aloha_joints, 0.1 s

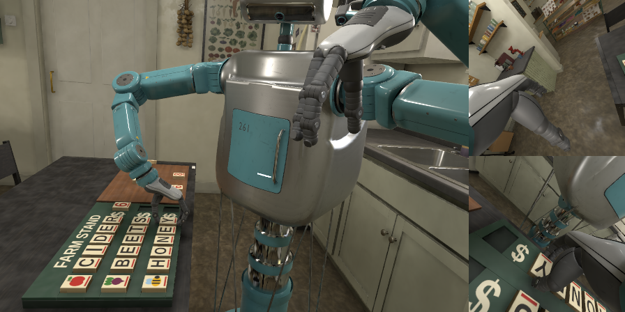R joints 82 50 -120 111 -71 52 82, 267 -196 792, 0 0 -100, -79 61 0, 49, tips 15 14 124, 21 78 125, 4 78 125. L joints 67 73 -17 131 82 -106 46, 387 339 1183, 0 0 -100, -100 0 0, 96, tips 15 12 123, 21 -106 124, 4 -106 125. Torso joints 321. Base. Camera 709 509 1234, -68 -69 -27, -73 68 9
[1.163, 1.272, -0.293, 2.281, 1.439, -1.843, 0.795, 1.00, 0.015, 0.012, 0.123, 0.021, -0.106, 0.124, 0.004, -0.106, 0.125, 1.427, 0.867, -2.091, 1.929, -1.247, 0.916, 1.433, 0.51, 0.015, 0.014, 0.124, 0.021, 0.078, 0.125, 0.004, 0.078, 0.125, 0.321, 0.000, 0.000, 0.000]

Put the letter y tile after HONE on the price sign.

[1.162, 1.272, -0.293, 2.281, 1.440, -1.843, 0.796, 1.00, 0.015, 0.012, 0.123, 0.021, -0.106, 0.124, 0.004, -0.106, 0.125, 1.438, 0.874, -2.089, 1.943, -1.247, 0.923, 1.442, 0.55, 0.015, 0.013, 0.124, 0.021, 0.079, 0.125, 0.004, 0.081, 0.125, 0.321, 0.000, 0.000, 0.000]
